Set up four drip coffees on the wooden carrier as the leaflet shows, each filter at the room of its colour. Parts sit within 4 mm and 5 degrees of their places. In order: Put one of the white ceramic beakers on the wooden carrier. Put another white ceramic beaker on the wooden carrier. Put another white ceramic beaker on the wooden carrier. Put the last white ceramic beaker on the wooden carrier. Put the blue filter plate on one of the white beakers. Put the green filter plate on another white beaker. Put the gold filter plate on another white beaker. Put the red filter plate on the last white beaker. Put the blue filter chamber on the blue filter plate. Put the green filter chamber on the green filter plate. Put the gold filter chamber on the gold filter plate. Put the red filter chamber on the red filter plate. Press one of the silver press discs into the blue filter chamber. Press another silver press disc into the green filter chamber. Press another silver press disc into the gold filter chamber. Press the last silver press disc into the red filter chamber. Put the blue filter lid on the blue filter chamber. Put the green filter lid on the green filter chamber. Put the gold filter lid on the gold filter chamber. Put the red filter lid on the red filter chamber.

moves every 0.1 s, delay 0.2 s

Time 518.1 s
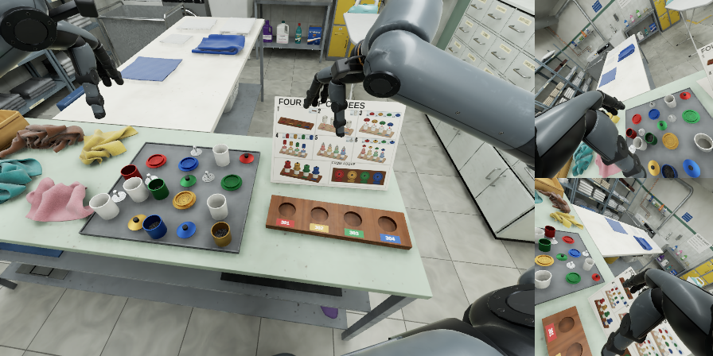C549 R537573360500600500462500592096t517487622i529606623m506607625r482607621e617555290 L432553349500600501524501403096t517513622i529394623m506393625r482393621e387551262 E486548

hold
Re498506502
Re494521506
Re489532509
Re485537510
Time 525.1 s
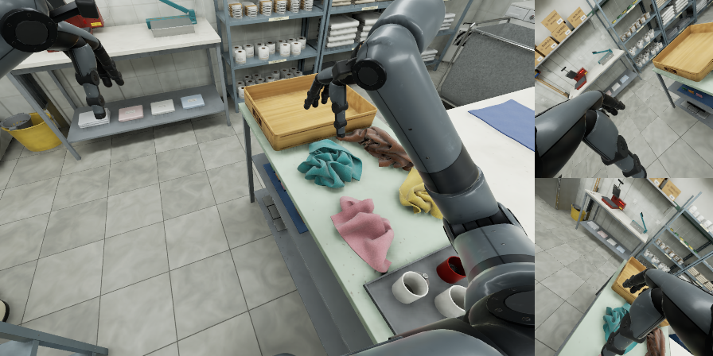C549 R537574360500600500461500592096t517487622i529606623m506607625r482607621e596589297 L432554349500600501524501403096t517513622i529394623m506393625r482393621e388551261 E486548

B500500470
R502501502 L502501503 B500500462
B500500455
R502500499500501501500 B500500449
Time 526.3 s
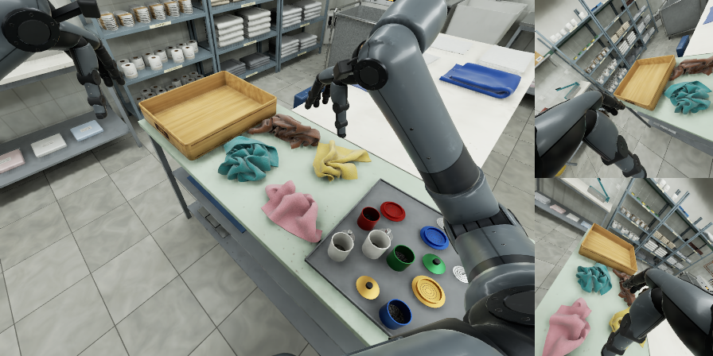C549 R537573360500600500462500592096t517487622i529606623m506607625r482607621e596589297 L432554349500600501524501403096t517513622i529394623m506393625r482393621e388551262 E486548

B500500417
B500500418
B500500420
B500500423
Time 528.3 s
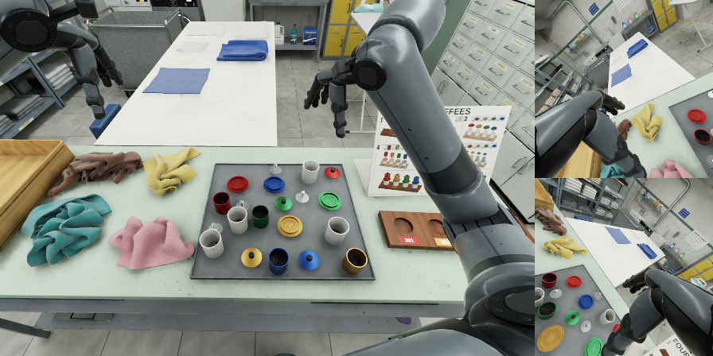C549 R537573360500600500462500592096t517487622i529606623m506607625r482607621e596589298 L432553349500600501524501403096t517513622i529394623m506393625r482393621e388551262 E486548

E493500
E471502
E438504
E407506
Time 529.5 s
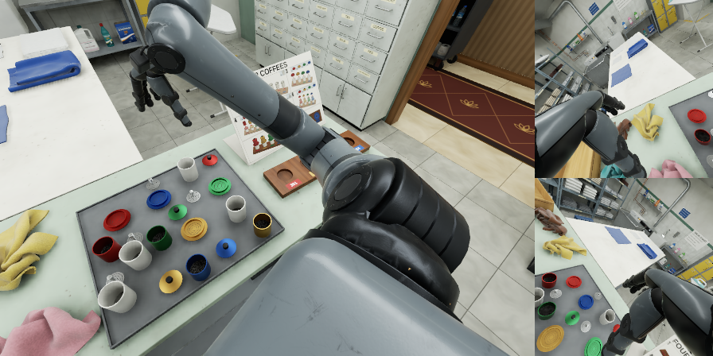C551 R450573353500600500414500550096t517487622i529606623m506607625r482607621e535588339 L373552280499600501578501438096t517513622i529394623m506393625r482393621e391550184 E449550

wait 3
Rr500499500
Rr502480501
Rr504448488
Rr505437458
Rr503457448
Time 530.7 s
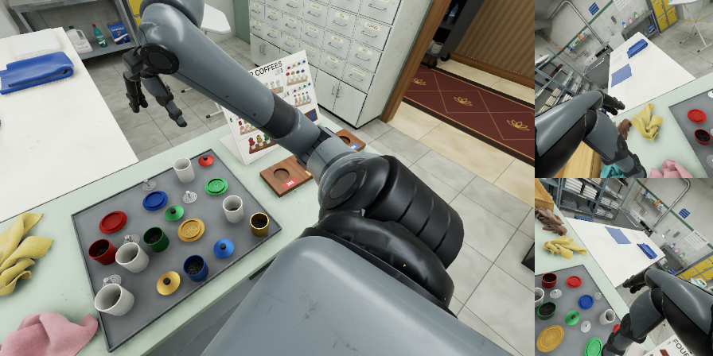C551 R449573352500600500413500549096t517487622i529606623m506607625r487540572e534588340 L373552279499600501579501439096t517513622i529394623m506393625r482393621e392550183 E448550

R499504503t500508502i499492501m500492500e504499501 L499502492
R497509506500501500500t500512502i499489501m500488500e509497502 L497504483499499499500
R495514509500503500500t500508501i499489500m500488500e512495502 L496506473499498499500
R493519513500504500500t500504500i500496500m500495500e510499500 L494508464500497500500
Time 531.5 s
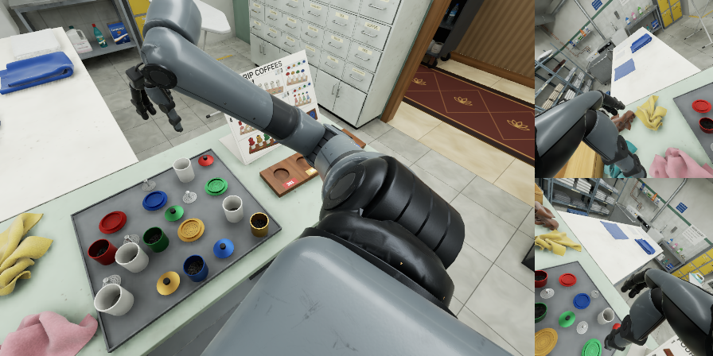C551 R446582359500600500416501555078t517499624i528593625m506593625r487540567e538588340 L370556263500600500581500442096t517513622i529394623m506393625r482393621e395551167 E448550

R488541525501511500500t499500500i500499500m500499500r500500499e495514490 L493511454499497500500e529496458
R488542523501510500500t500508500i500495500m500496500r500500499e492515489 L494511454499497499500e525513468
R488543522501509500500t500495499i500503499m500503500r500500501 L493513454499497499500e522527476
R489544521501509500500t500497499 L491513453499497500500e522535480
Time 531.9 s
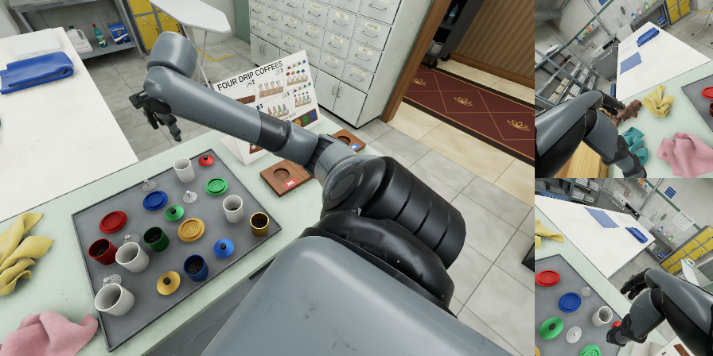C551 R441598370500600499426501567065t517507625i527588625m506588625r487540566e537592337 L367561242499600501584501445096t517513622i529394623m506393625r482393621e407549146 E448550

R489543520500508501500 L491512453499497500500
R490543519500507501500 L492513452499496499500
R492537516501505501500 L492513452499496499500
R495529511 L492512454499497500500
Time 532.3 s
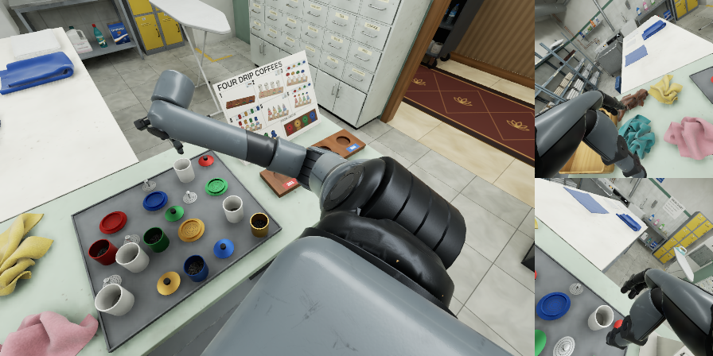C551 R436618379501600499435501576071t517503624i528590624m506591625r487540567e533597334 L363567221499600501586501449096t517513622i529394623m506393625r482393621e417564136 E448550

R498519505 L493510461499497500500
R499512501500501500500 L494509468
R500506500 L496506479500498499500
L498504488
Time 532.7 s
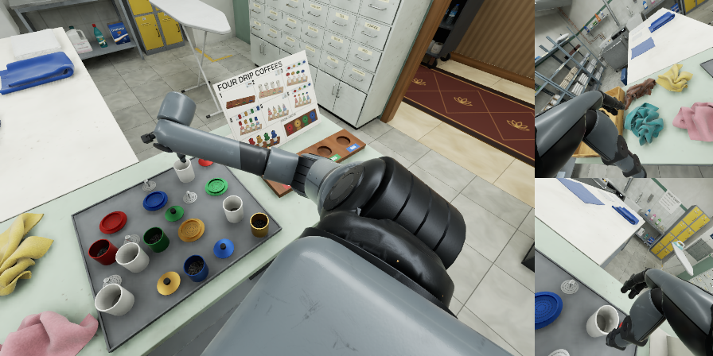C551 R434631384500600500438500579072t517502624i528591624m506591625r487540567e531599331 L360571202499600500589501454096t517513622i529394623m506393625r482393621e427576132 E448550

L499502495
hold
hold
L500500500
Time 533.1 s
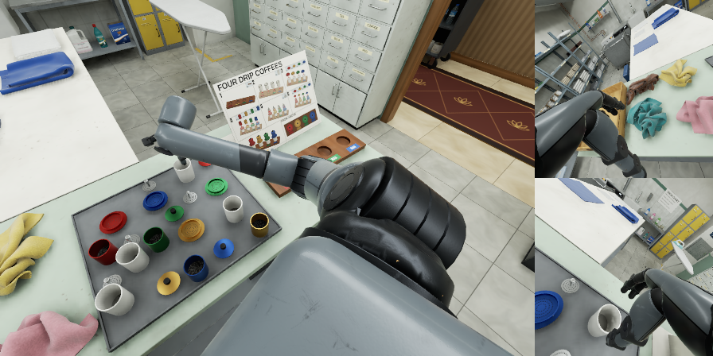C551 R433632384500600500439500579072t517502624i528591624m506591625r487540567e531600331 L359573195500600501589500455096t517513622i529394623m506393625r482393621e430579132 E448550

R500502500
R500512500
R501523500
R501528500
R500527500t500503500i500496500m500497500
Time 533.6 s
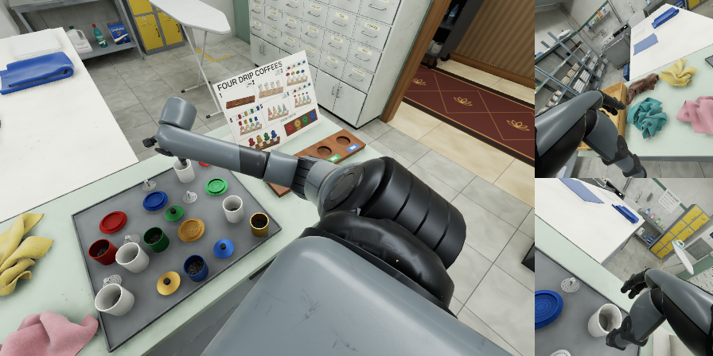C551 R433634384500600500439500579072t517502624i528591624m506591625r487540567e531600330 L359573195500600500589500455096t517513622i529394623m506393625r482393621e430579132 E448550

R500523500t500505500i499493500m500495500
R500517500t500505500m500495500
R500511500t500505500m500495500
R500506499t500503500i500498500m500499500
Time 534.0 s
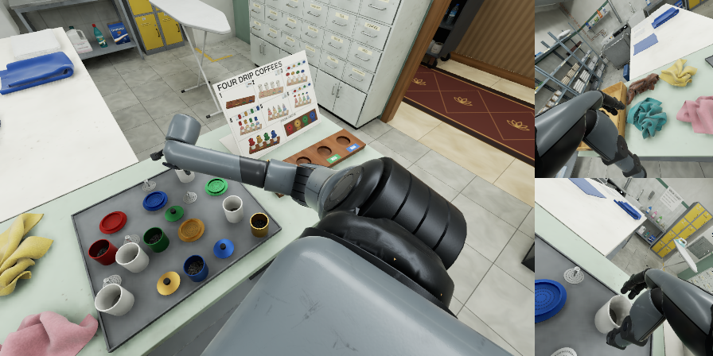C551 R434646384500600500439500579067t517504624i527587624m506589625r487540567e531603328 L359573195500600500589500455096t517513622i529394623m506393625r482393621e430579131 E448550

Rt500507500i500496500m500497499r500500498
R500500500t500501500i500499500m500499500r500501500
Rt500502500i500497500m500497500r500500501
Rt500499500i499495500m500495500r500500501
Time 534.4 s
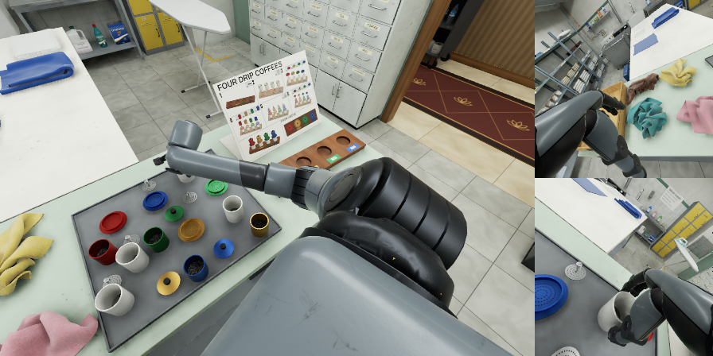C551 R434649384500600500439500579058t517510624i527583624m506585624r487540566e531604327 L359573195500600500589500455096t517513622i529394623m506393625r482393621e430579132 E448550

Rm500495500
Ri500500501m500495500
Ri500502500m500495500
Ri500499500m500501500
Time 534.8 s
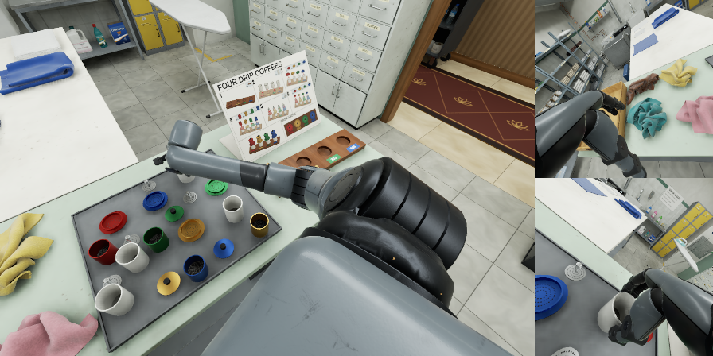C551 R434649384500600500439500579053t517510624i526579624m506579624r487540567e531604327 L359573195500600500589500455096t517513622i529394623m506393625r482393621e430579131 E448550

Rt500506500i500496500m500499500r500500499
Rt501512499i500494499m500497499r500500497
Rt501515499i500493499m500494499
Rm500494499r500500497
Rt501514499i499492500m500492499r500500497
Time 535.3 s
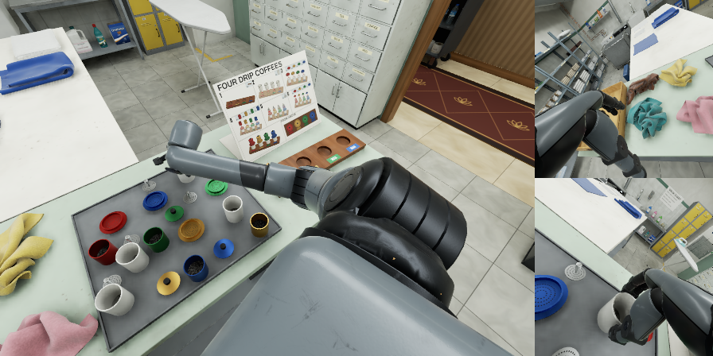C551 R434649384500600500439500579051t517511624i526578625m506578625r487540566e531604327 L359573195500600500589500455096t517513622i529394623m506393625r482393621e430579132 E448550

Rr500500497
Ri499492499r500500497
R500499500r500500497
R500496500
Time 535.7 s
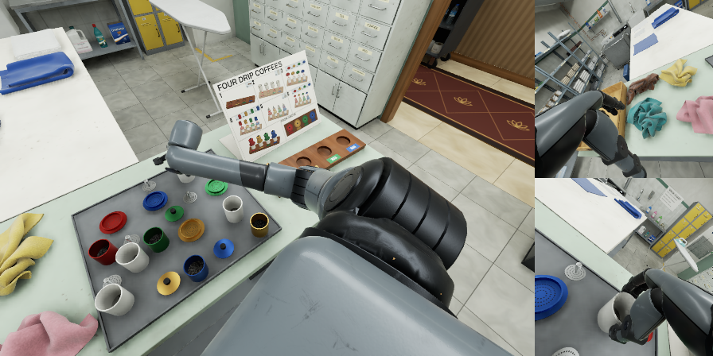C551 R434649384500600500439500579050t517512624i526578625m506578625r487540561e531604327 L359573195500600500589500455096t517513622i529394623m506393625r482393621e430579132 E448550

R501491500r500501498
R505484501
R511480502500501500500
R523478505500502500500r500501499
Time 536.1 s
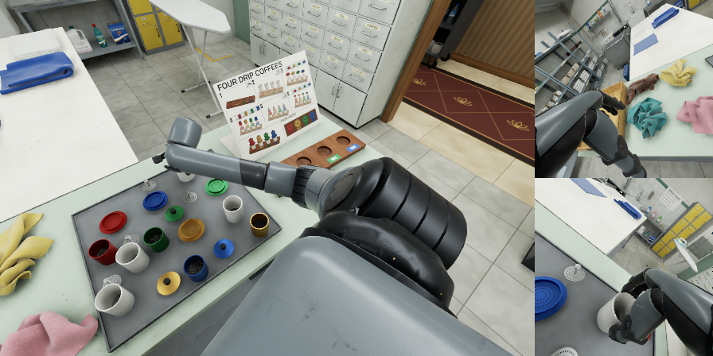C551 R434646384500600500439500579050t517512624i526578625m506577625r487541558e531604327 L359573195500600500589500455096t517513622i529394623m506393625r482393621e430579131 E448550

R535479507500504500500e529495504
R544482509500506500500e536495502
R550484511500507500500
R553487512500508500500
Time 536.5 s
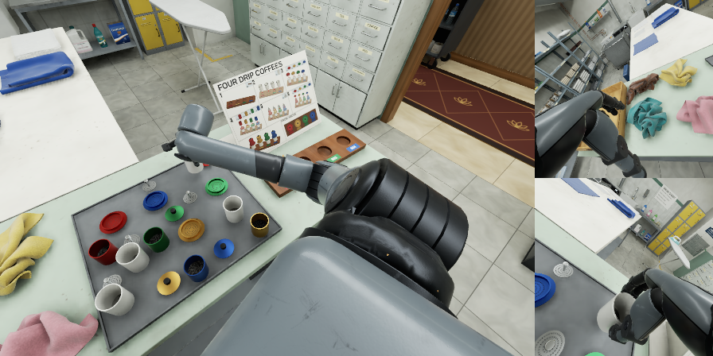C551 R446637386500600500443500582050t517512624i526577625m506577625r487542557e539602329 L359573195500600500589500455096t517513622i529394623m506393625r482393621e430578132 E448550

R553488512499508499500
R553489512499509499500
R553490512500510500500
R554491513500511500500
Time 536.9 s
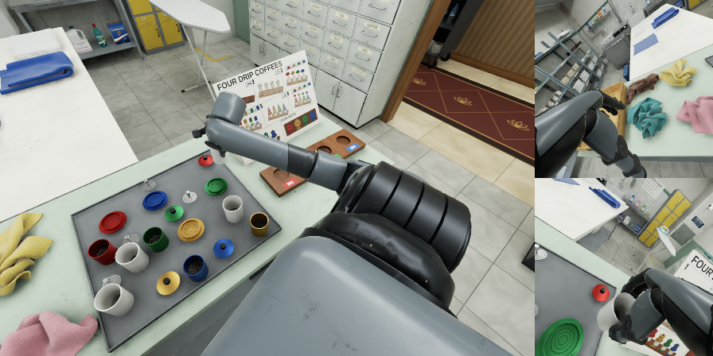C551 R468631391500600500453500588049t517512624i526577625m506577625r487542557e556600327 L359573195500600500589500455096t517513622i529394623m506393625r482393621e430578132 E448550

R553491514500511499500
R553492515500511499500
R552492515500512499500e523492488
R552493516500512499500e520492489
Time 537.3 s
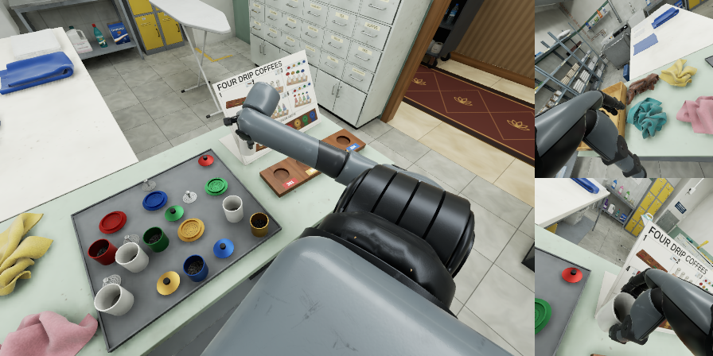C551 R491627397499600500467500595049t517512624i526577625m506577625r487542557e569597321 L359573195500600500589500455096t517513622i529394623m506393625r482393621e430578132 E448550

R552493517500512500500e517494489
R552494517500512500500e515495490
R552495517500512499500
R552495518500512499500
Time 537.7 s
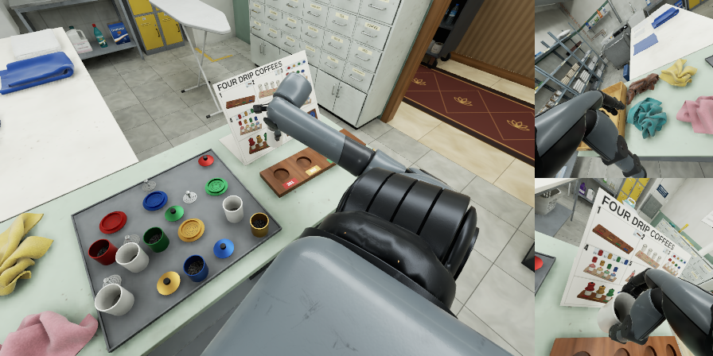C551 R514624404499600500485500599049t517512624i526577625m506577625r487542557e579595315 L359573195500600500589500455096t517513622i529394623m506393625r482393621e430579132 E448550

R551496519500512499500
R550496519500511500500
R551496520500510500500
R550497521500510499500
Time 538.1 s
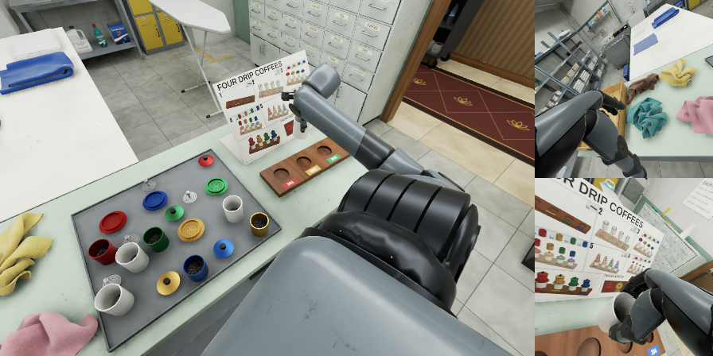C551 R537622413500600500503500600049t517512624i526577625m506577625r487542557e583593312 L359573195500600500589500455096t517513622i529394623m506393625r482393621e430579132 E448550

R550497521500510499500e504490505
R549499521500509500500
R549502522500508500500
R547510522500507499500
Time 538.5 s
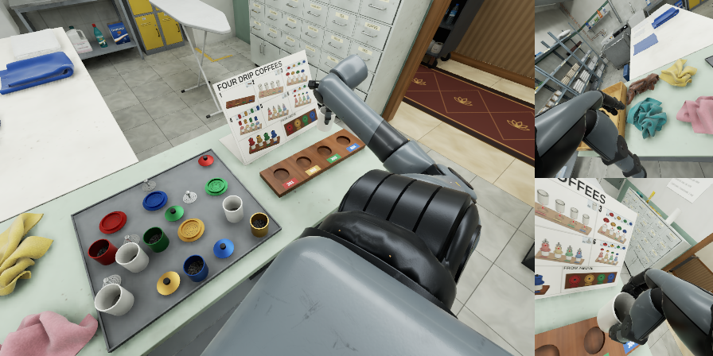C551 R559621422500600500518500598049t517512624i526577625m506577625r487542557e585590313 L359573195500600500589500455096t517513622i529394623m506393625r482393621e430579131 E448550

R543517520501506499500
R530525513
R516528507501502500500
R506525503
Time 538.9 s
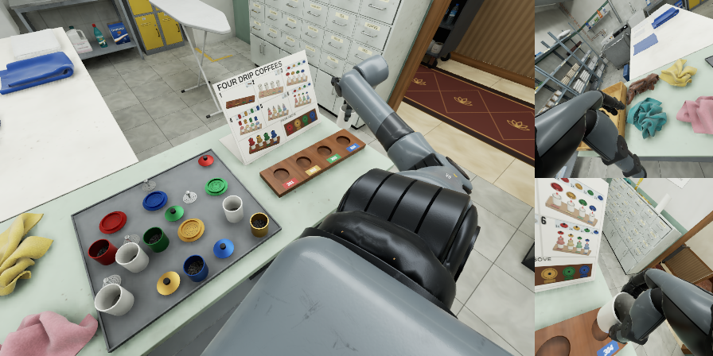C551 R579626431500600500528500596049t517512624i526577625m506577625r487542557e583587317 L359573195500600500589500455096t517513622i529394623m506393625r482393621e430579131 E448550

R500518500
R499512499
R499506500
R499503500
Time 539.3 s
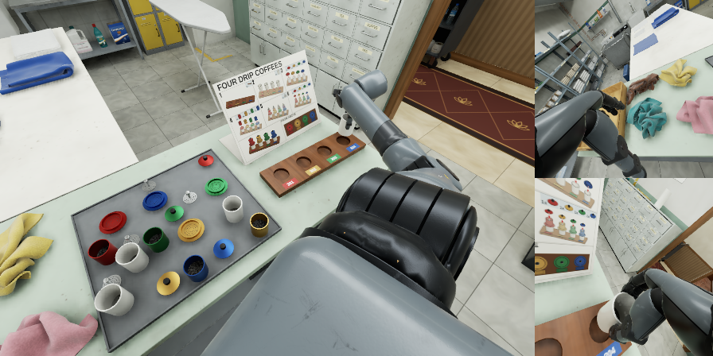C551 R582636432499600500529500596049t517512624i526577625m506577625r487542557e581589318 L359573195500600500589500455096t517513622i529394623m506393625r482393621e430579131 E448550

hold
hold
hold
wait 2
R501499499
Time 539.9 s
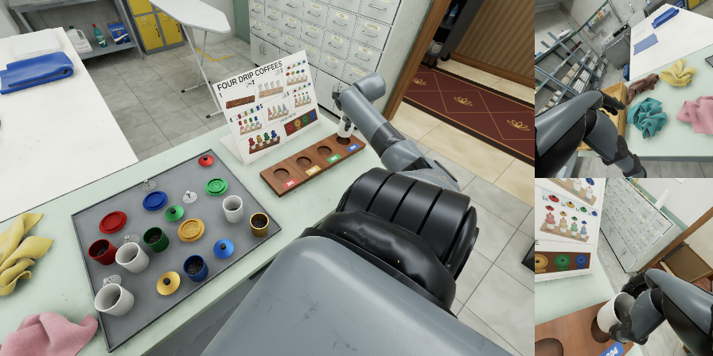C551 R581637432500600500529500596049t517512624i526577625m506577625r487542557e580590318 L359573195500600500589500455096t517513622i529394623m506393625r482393621e430579131 E448550

hold
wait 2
R501501494
R502502490
R502503492
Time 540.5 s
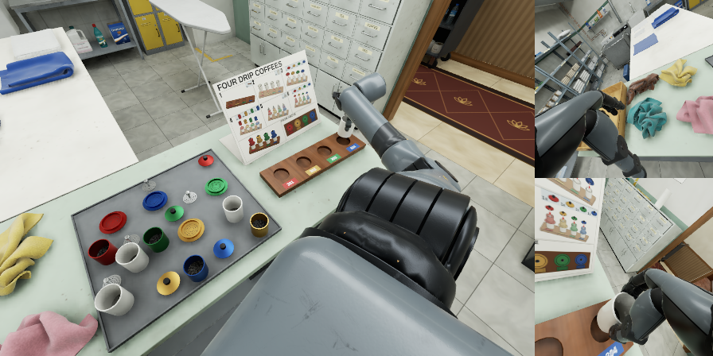C551 R582637432500600500529500596049t517512624i526577625m506577625r487542557e581590318 L359573195500600500589500455096t517513622i529394623m506393625r482393621e430579131 E448550

R501504497
R500508500
R499511500
R499510500
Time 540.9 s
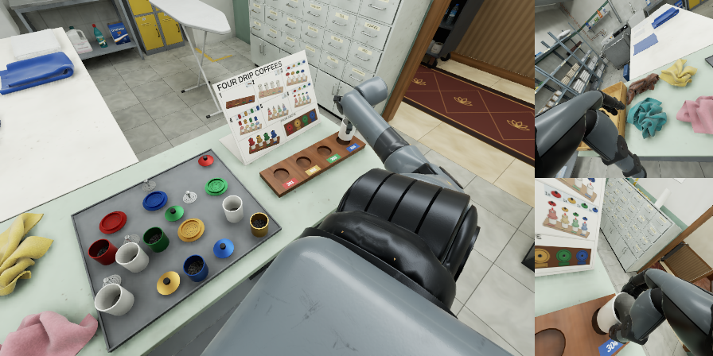C551 R582639429500600500529500596049t517512624i526577625m506577625r487542557e582591315 L359573195500600500589500455096t517513622i529394623m506393625r482393621e430579132 E448550

R500507500
R500506500
R500507499t500514498i500493499m500493498r500501499
R500507500
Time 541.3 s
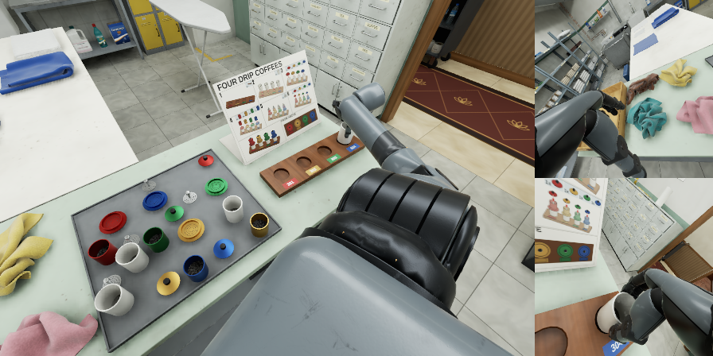C551 R582643429500600500529500596049t517512624i526577625m506577625r487542557e581593315 L359573195500600500589500455096t517513622i529394623m506393625r482393621e430579131 E448550

R500505500
R500503500
hold
R500500499
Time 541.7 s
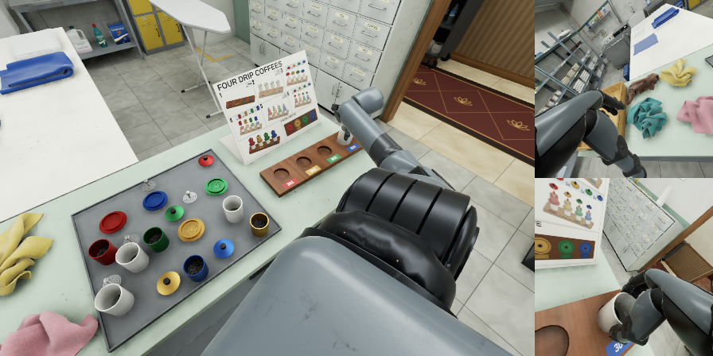C551 R582646429500600500529500596049t516511623i526577625m506577625r486543556e580594315 L359573195500600500589500455096t517513622i529394623m506393625r482393621e430579131 E448550

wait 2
Rt501511500i500495500m500495499
R500499500t500504500i500498500m500498500
Rt500499500i500501500m500501500
Rt500499500i500501500m500501500
Rt500498500i500502500m500502500
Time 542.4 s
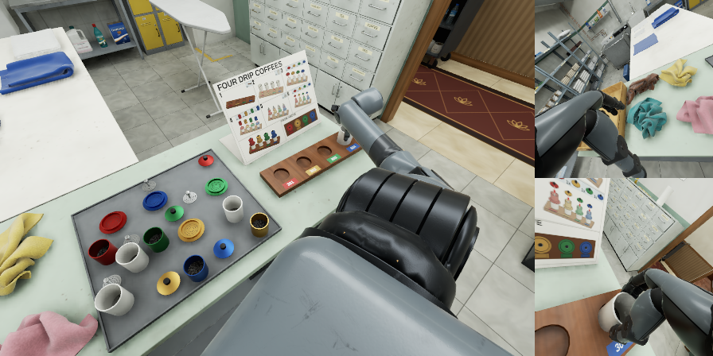C551 R582646429500600500529500596051t516511624i526578625m506578625r486543556e580594315 L359573195500600500589500455096t517513622i529394623m506393625r482393621e430579131 E448550

Rt500498500i500502500m500502500
Rt500496500i501506500m500506500r500499502
Rt501497500r500499505
Rt501500500r500499505
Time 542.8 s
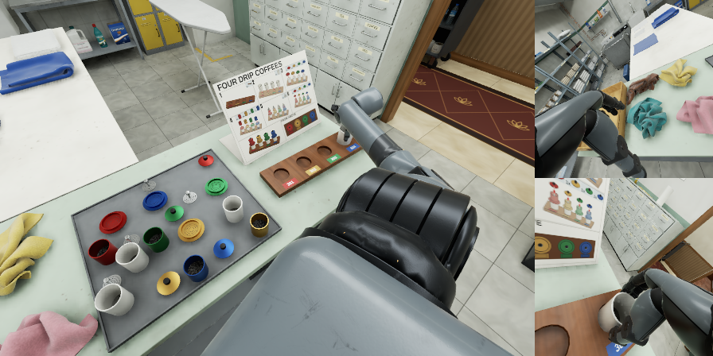C551 R582646429500600500529500596056t516508623i527580625m506580625r486543556e580594315 L359573195500600500589500455096t517513622i529394623m506393625r482393621e430579132 E448550

R500499500r500499505
R500494500r500499505e505495500
R500487499t500498500i500503500m500503500r500499504
R500479499t500496500i500505500m500505500r500499503
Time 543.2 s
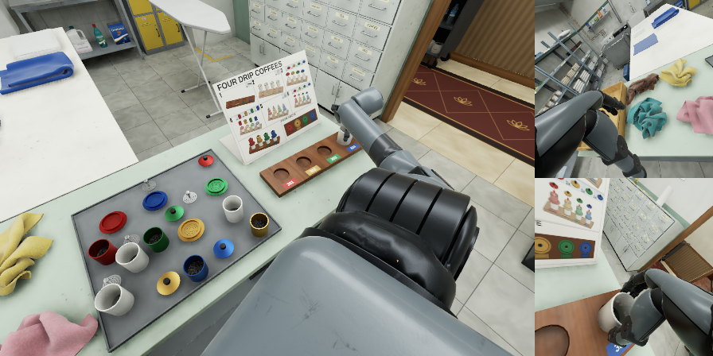C551 R582646429500600500529500596061t516507623i527585625m506585625r487541562e580594315 L359573195500600500589500455096t517513622i529394623m506393625r482393621e430579131 E448550

R497474497500499500500
R487473489499496499500
R475477480500492499500r500500501
R466485472500487500500
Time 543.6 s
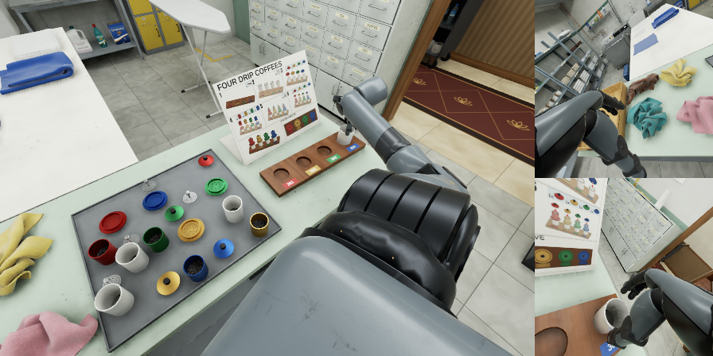C551 R581636428500600500527500596069t516504623i527590625m506589625r487540566e583591314 L359573195500600500589500455096t517513622i529394623m506393625r482393621e430578131 E448550

R461492467500484500500
R460496467499483500500
R462499469499482501500
R464501472499482501500e509498484
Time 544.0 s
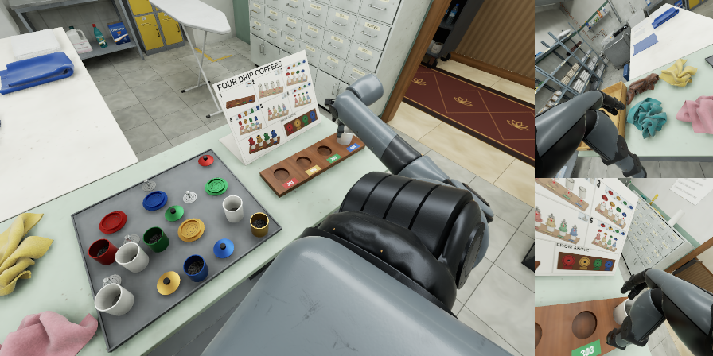C551 R565631416501600501507499600070t516504623i527590625m506590625r487540567e589592306 L359573195500600500589500455096t517513622i529394623m506393625r482393621e430578132 E448550

R466501473499482501500e509496487
R467501474500481500500e508496489
R468501475500481500500
R469501475499482501500
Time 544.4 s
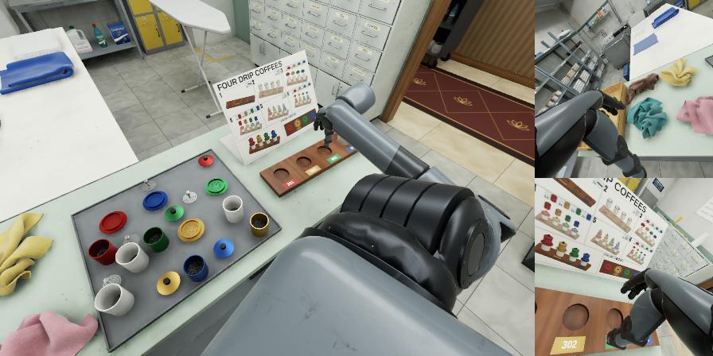C551 R550631403500600500481500598070t516503623i527590625m506590625r487540567e593591298 L359573195500600500589500455096t517513622i529394623m506393625r482393621e430578131 E448550

R470501476499482501500
R470500477500482500500
R470500477500482500500
R470500477500482501500
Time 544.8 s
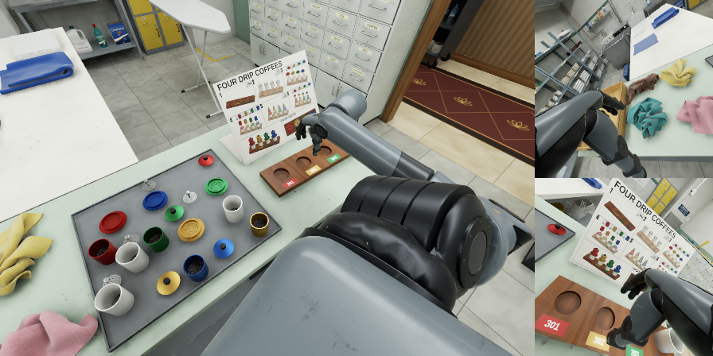C551 R537631392501600500454500589070t516503623i527590625m506590625r487540567e595590295 L359573195500600500589500455096t517513622i529394623m506393625r482393621e430578132 E448550

R470500477499482501500
R471501476499482500500
R471501476500482500500
R470500476500482501500
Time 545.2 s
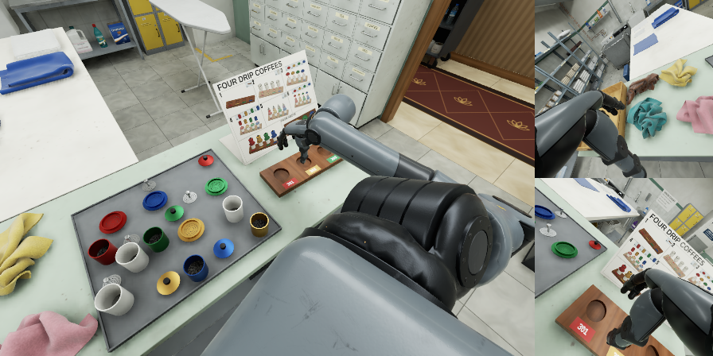C551 R523631382500600500432500573070t516503623i527590625m506590625r487540567e597588295 L359573195500600500589500455096t517513622i529394623m506393625r482393621e430578132 E448550

R468500475500482501500
R467501474500482500500
R466501473499482500500
R464501472499482500500
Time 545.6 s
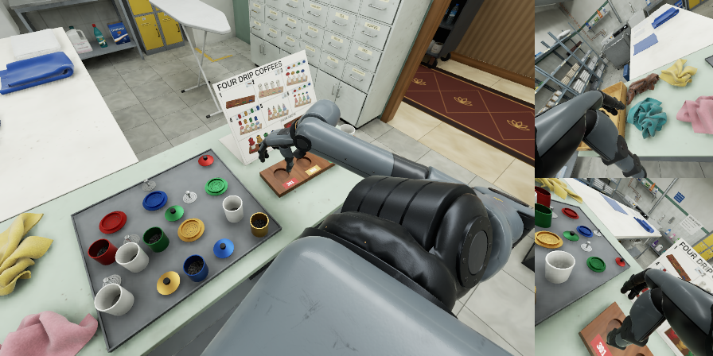C551 R510632371500600501414500552070t516503623i527590625m506590625r487540567e597586297 L359573195500600500589500455096t517513622i529394623m506393625r482393621e430578132 E448550

R462501470500482500500
R459502468500483501500
R459504468500484501500
R465506472500488501500
